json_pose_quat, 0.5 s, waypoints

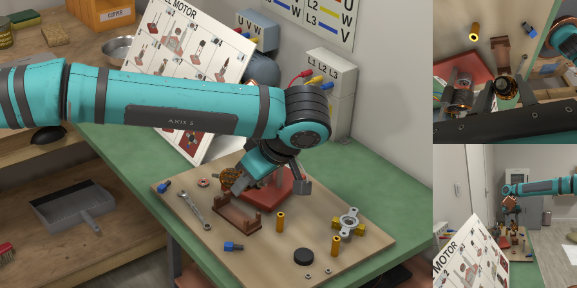R 608 -112 114, -20 46 -86, -92 -40 0, 40. Camera 175 -961 853, 33 76 -56, 92 -40 0
{"arm": {"position": [0.608, -0.112, 0.114], "rotation": [0.143, -0.806, 0.530, 0.220], "gripper": 0.040}}

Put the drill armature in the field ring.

{"arm": {"position": [0.639, -0.086, 0.198], "rotation": [-0.017, -0.886, 0.462, -0.031], "gripper": 0.000}}
